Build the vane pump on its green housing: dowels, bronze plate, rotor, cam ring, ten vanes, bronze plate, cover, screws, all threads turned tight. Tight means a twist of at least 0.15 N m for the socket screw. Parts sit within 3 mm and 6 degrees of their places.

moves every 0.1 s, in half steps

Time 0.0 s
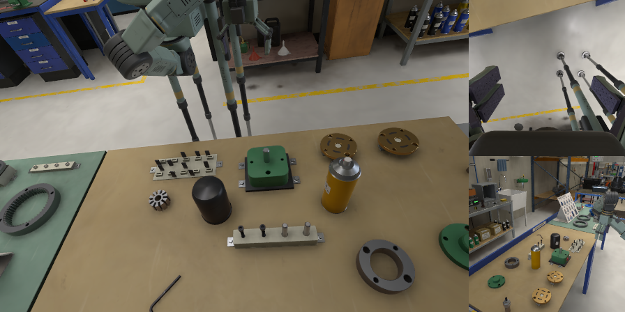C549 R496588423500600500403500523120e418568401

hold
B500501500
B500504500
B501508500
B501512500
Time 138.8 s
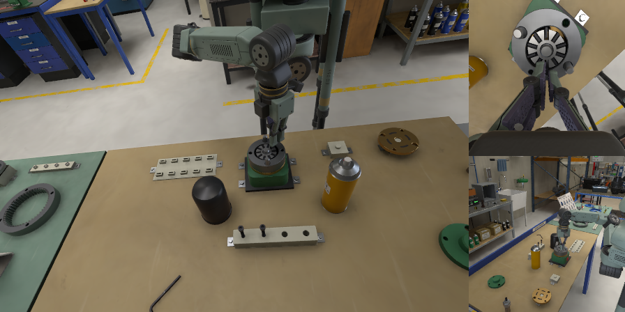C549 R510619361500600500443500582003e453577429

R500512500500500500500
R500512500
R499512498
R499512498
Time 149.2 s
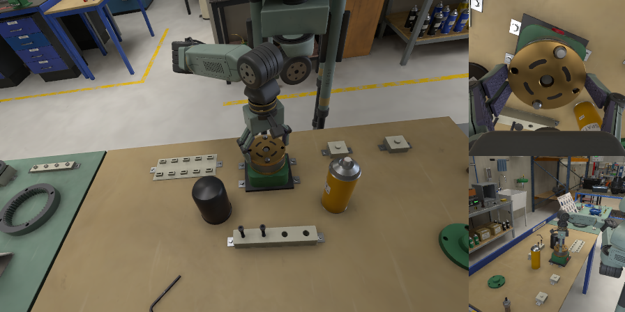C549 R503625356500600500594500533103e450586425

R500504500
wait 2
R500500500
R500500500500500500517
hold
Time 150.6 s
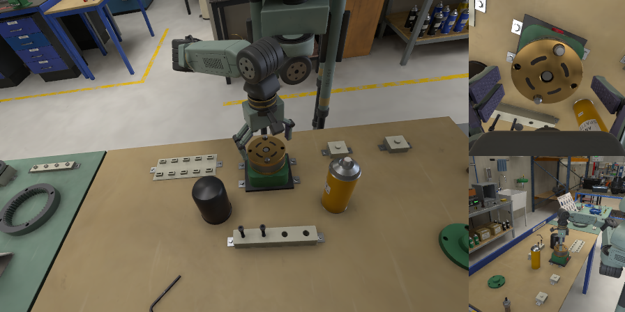C549 R503620356500600500594500533120e451585425

R516422491
R538408477
R561408465
R583418450
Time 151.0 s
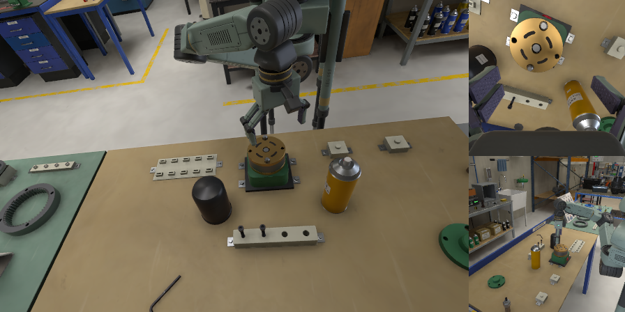C549 R512602351500600500594500533120e457574418

R599432441
R611450434
R614466432e580484395
R614482432e582500394
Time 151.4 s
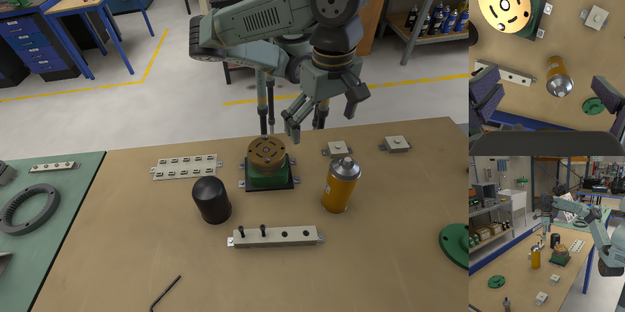C549 R535592337500600500594500533120e474565399

R615494430e592498405
R615504430
R617512429
R615524430
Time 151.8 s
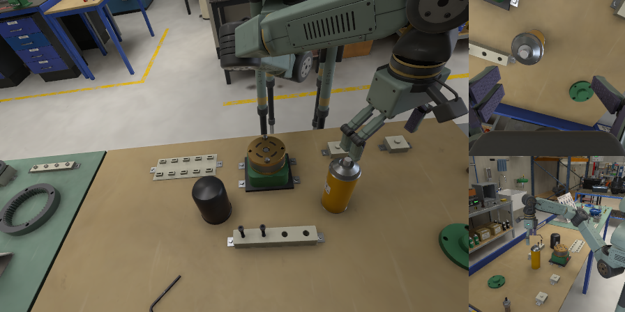C549 R559593323500600501594500533120e494564381

R614534430
R612544431
R610552432
R606564434
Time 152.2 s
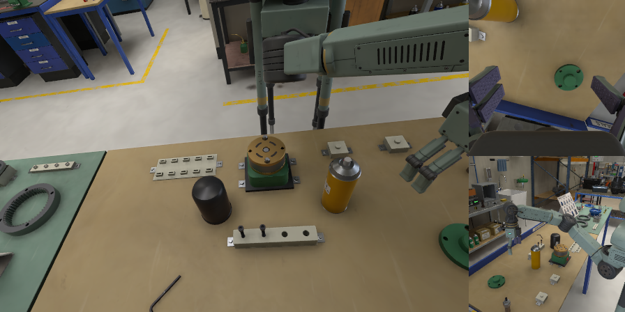C549 R582602309500600501594500533120e517569368

R596574440
R589588444
R582600449
R568612457
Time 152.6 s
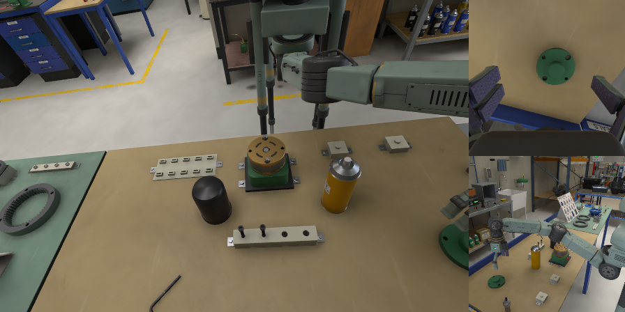C549 R600619298500600501594500533120e537579361

R553616466
R531610476
R516592486
R506566493
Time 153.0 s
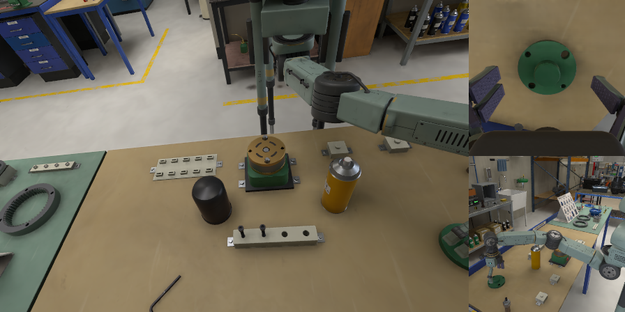C549 R606639294500600500594500533120e543589358

R503544497
R499522498
hold
hold
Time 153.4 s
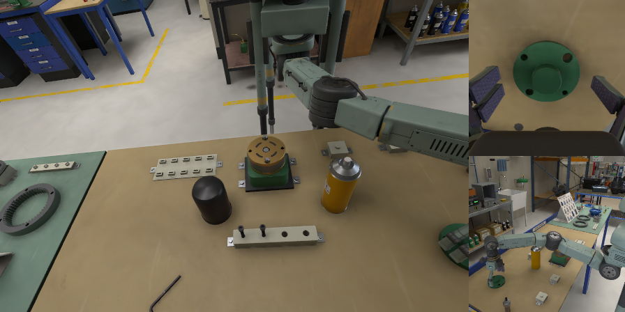C549 R606643294500600500594500533120e542592357

hold
R500512496
R502524490
R503530492
R503526497500500500470
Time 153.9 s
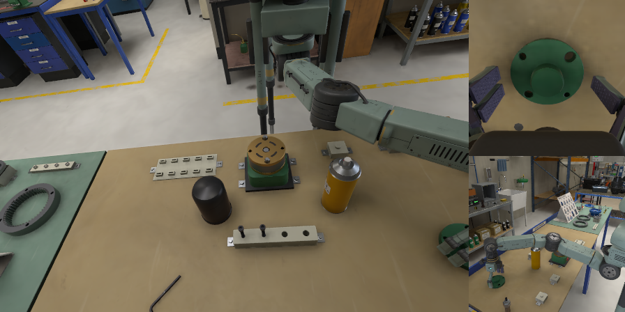C549 R607647293500600500594500533120e543594357

R499514498
hold
hold
hold
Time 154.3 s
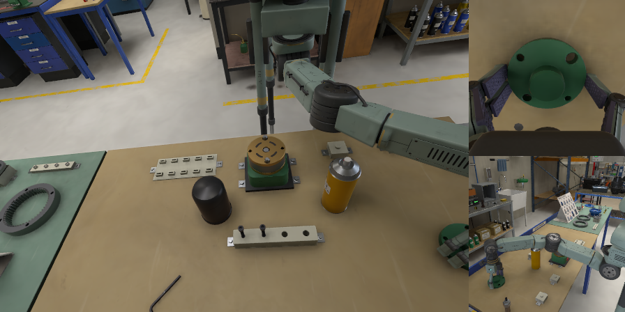C549 R607649293500600500594500533103e543595357

hold
hold
hold
R498498501
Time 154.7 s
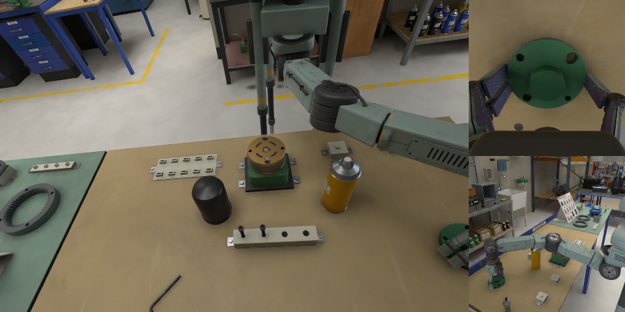C549 R607649293500600500594500533103e543595357

R498486501
R498468501
R497438503500498500500
R492412508499496498500
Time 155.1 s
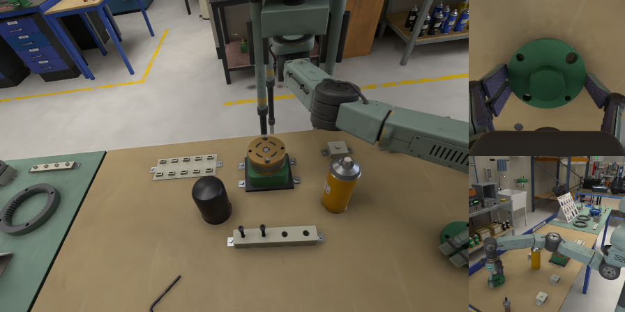C549 R606644293500600500594500534103e543593357

R478386514500494500500
R463376521500492500500
R451374532500490500500
R439384540500490500500
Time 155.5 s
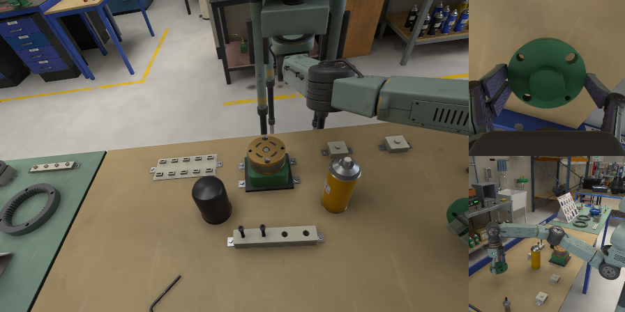C549 R600622297500600500592500539103e539581360

R426392546500490500500
R417402550500490500500
R410412555500490500500
R408420558502490499500
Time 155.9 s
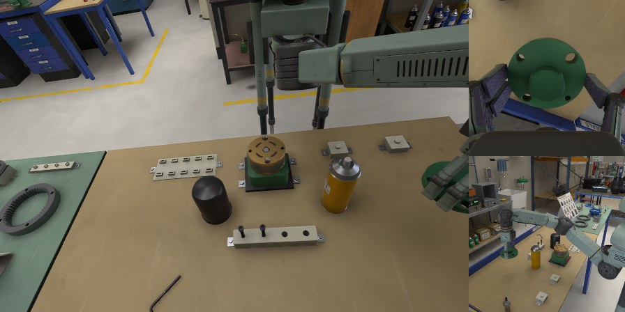C549 R583602307500600499589500545103e522571366

R400428561503490501500
R397436563501490502500
R393446564500490500500
R392452567502490499500
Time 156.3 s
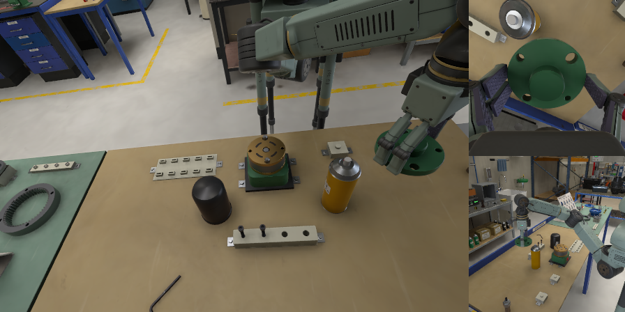C549 R563590319500600499586501552103e502564377

R388462569503490501500
R388472569503490501500
R386482570502490499500
R386492570502490499500
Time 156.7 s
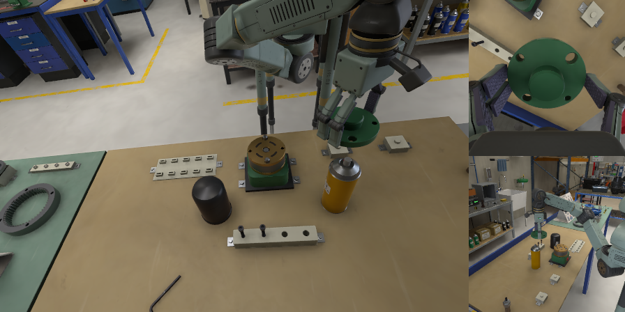C549 R540585334500600499582500558103e482563391

R386508568500490500500
R391522565503490501500
R395542564503490501500
R405560557502490499500e428540590
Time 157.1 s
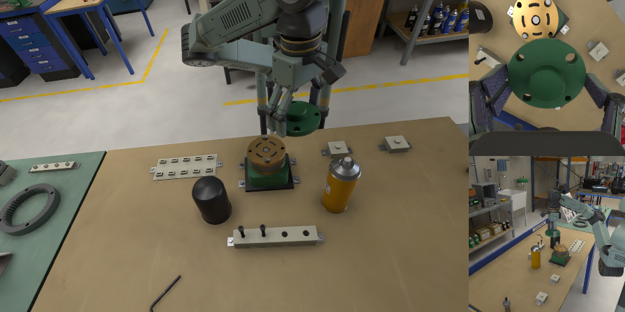C549 R518590347500600500577500564103e464571406

R419582549500490500500e436542594
R440588537502492499500e455528585
R464584522502494499500e471524559
R480574513500496500500e479526536
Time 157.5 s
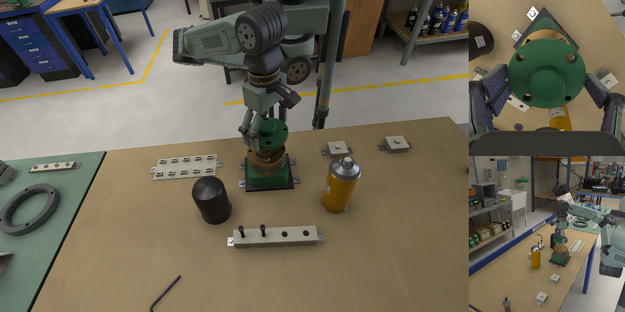C549 R504609355500600500573500568103e454579424

R492552506500496500500e486526513
R497530503e492516506
R500510500
R501498502
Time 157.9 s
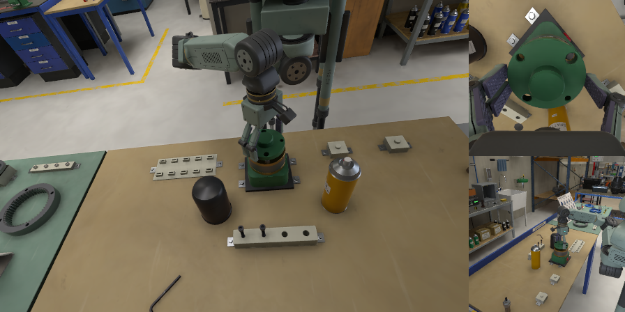C549 R503618356500600500572500570103e452583425

hold
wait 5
R500494500
R502500499
R502504499
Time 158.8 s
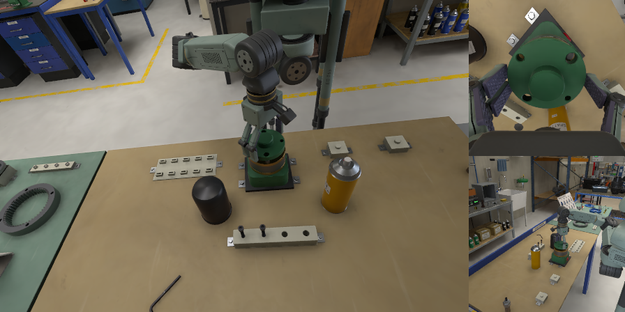C549 R503618356500600500572500569103e451583425

R503506501
R501504502500502500500
R500504500
R500506500
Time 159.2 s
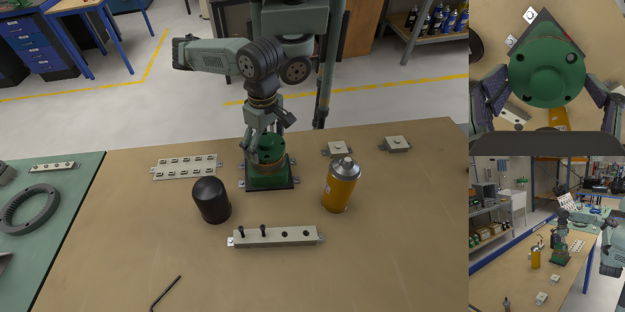C549 R503621356501600500573499569103e451584425

R500504500
hold
hold
R500496500
R500500500500500500517
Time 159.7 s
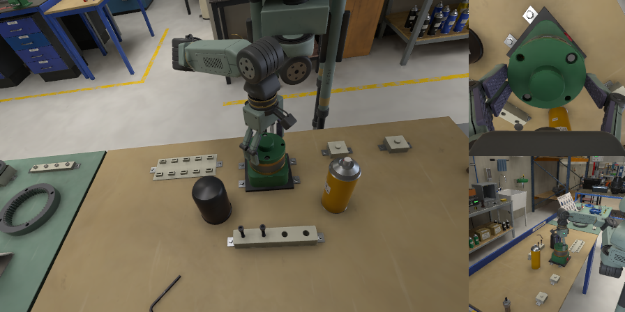C549 R504621356500600500573500569103e451584425

hold
hold
hold
hold
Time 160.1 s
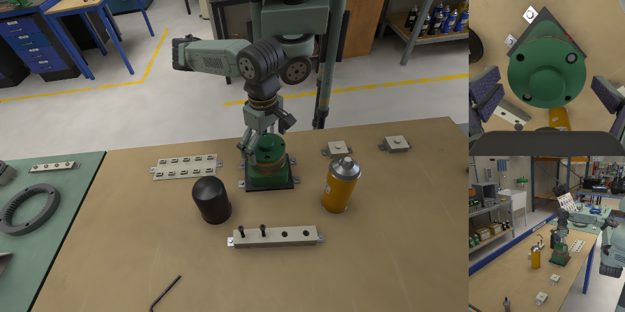C549 R504621356500600500573500569120e451584425

hold
R500496500
R500484500
R500470500
R500452500
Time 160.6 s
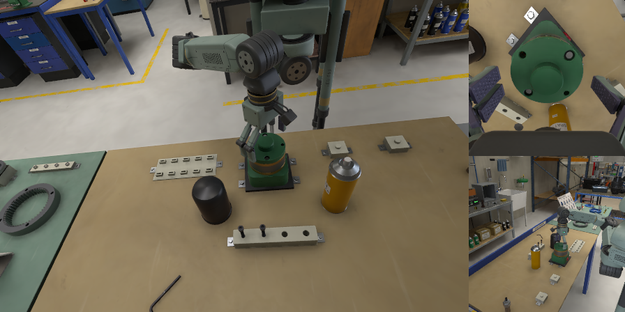C549 R503617356500600500573500569120e452583425

R499440498500498500460
R498444486500492500460
R496456467500486500460
R493474440501476502460
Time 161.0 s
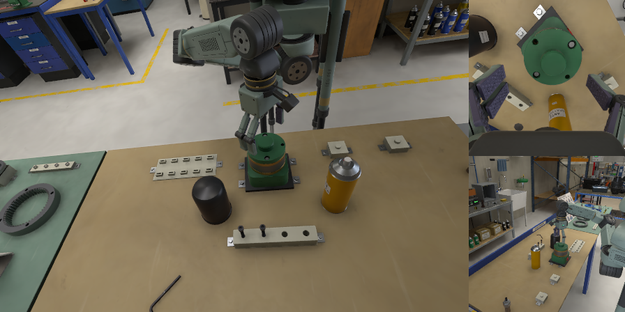C549 R503607351500600500568500574106e454578422

R489488420501468502460
R486502399500460500460
R484514385500454500460e533514416
R484528378498450501460e541500423
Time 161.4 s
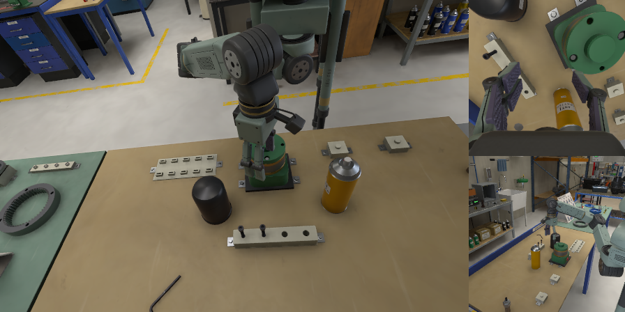C549 R500607330501600501543499590070e460580406

R484538378498448501460e543506424
R484546389496452502463e539520428
R487550405496458502500
R489550430496466502500
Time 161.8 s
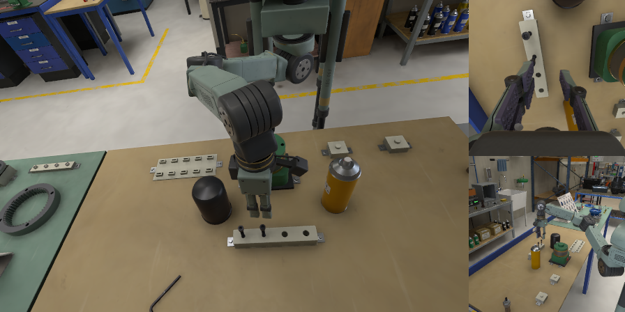C549 R497616309500600501512499599033e468583391

R493548449498474501500
R495542469498484501500
R497532484498492501500
R498516496
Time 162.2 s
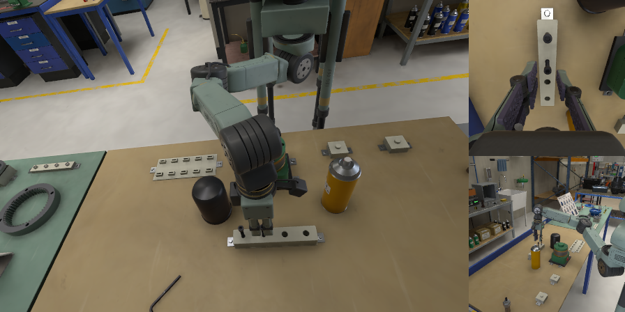C549 R496624303500600500502500600028e471588386

hold
hold
hold
R500512500
R501522502
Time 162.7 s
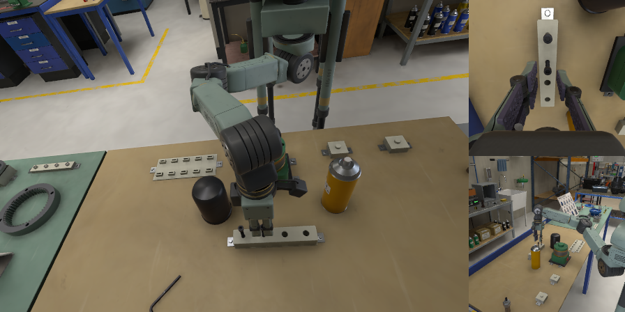C549 R496625303500600500502500600028e470588386

R499526503
R499522503500498500472
hold
R500506500500500500500
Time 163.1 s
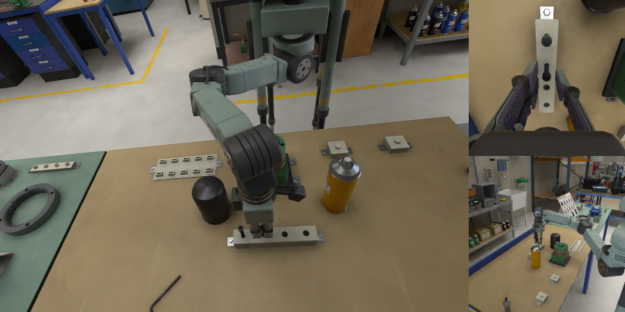C549 R496629304500600500501500600022e469590387

hold
hold
hold
hold
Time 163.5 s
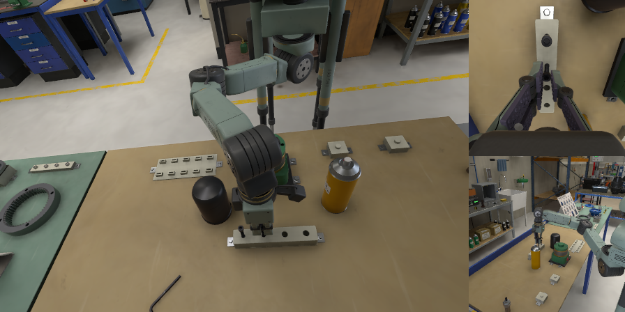C549 R496629304500600500501500600011e469590387

R500500500
R500498500
R500484500
R500468500
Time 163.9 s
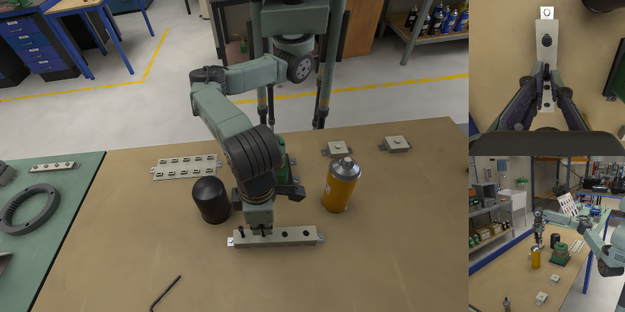C549 R496628304500600500501500600010e469590387

R501448502
R500436509
R498424529500502500500
R495424554500506500500
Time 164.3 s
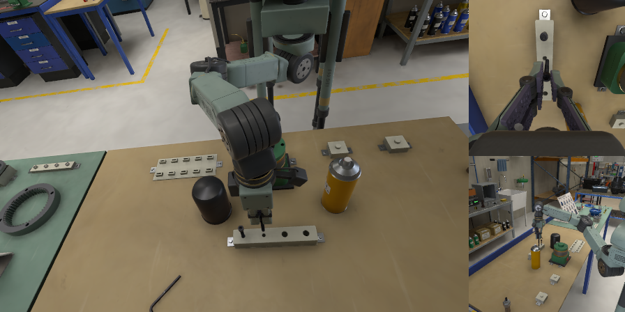C549 R496616306500600500502500600010e470584388

R493422584500508500500
R492428602500508500500
R490434616502508499500
R490442622502508499500
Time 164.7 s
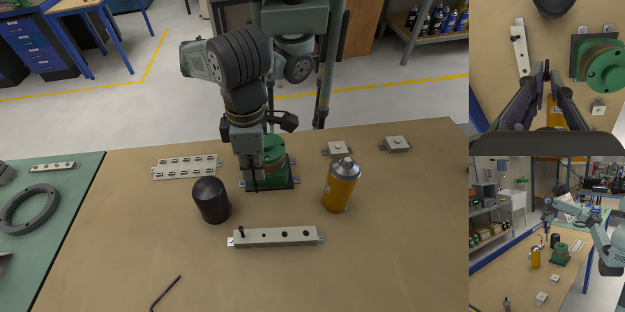C549 R495601326500600499507501600010e463576403

R489454625504508498500
R492466621504506498500
R492488602504506498500
R493506579e480498574
